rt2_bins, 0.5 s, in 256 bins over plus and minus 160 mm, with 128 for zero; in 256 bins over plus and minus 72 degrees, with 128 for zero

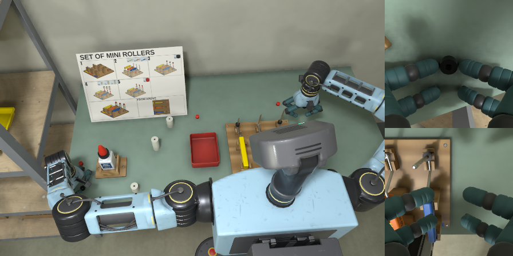R 468 -221 987, 0 0 -100, 0 -100 0, 28, tips 19 -22 109, 19 22 109, -19 22 109, -19 -22 109. L 295 642 832, 0 0 -100, -86 50 0, 20, tips 19 18 109, 19 -18 109, -19 -18 109, -19 18 109. Base. Camera -213 211 1992, 54 -2 -84, -7 -100 -2

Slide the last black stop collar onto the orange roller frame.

0 128 128 128 128 128 128 191 128 128 128 128 128 128 128 128 128 128 128 128 128 128 128 128 128 128 217 128 127 128 128 127 128 128 134 128 128 122 128 128 128 128
